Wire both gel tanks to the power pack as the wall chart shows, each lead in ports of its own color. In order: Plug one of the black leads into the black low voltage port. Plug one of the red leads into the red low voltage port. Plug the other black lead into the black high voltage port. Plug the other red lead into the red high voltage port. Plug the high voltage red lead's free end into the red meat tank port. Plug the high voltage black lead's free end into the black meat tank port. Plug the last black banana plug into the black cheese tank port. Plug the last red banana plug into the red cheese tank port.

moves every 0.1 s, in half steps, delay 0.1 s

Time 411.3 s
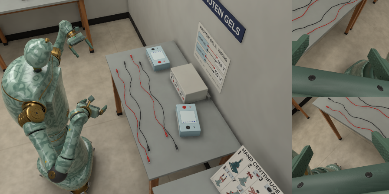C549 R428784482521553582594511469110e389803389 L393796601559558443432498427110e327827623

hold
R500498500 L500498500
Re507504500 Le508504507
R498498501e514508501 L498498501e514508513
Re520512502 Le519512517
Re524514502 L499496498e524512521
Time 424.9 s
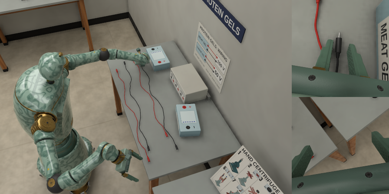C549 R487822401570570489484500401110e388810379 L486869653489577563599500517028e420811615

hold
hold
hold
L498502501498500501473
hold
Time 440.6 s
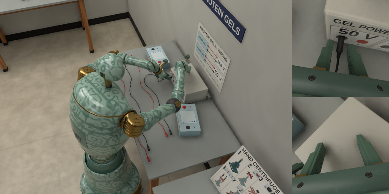C549 R564842605519575563596500471059e537816502 L539860602562576520530501405027e435816614

R503508501 L463428491
R503502501 L457420497498496501535
R503496501498500501500 L443442530498478501500
R502488499 L430474563500460500500
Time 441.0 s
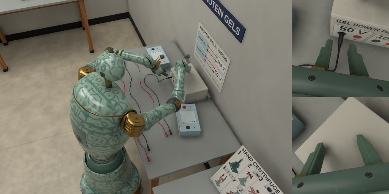C549 R564842606519576562596500471059e537815503 L531845602561576521533500406059e429809619

R499482498 L425494582500450500500
R499482498 L425506587500446500500
R502482499 L423510588502446499500
R500482500 L422510586502446499500
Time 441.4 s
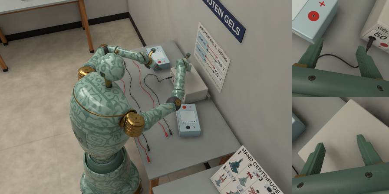C549 R565838606518577562596500471059e537813503 L515844620550576542565500424062e418807622

R497480499 L422510586500446500500
R499478498 L421510587500446500500
R499478498 L421510584501446502500
R499480498 L421510582501446502500
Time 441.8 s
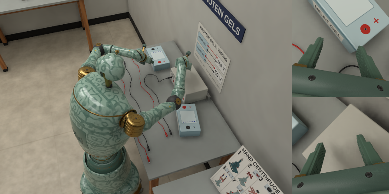C549 R565834606518577562596500471059e537811504 L498846639530575559589499455062e410806623

R500480500 L421510582503446501500
R500480500 L423510579500448500500e480490502
R499482498 L426510572500450500500
R499482498 L435510563501454502500
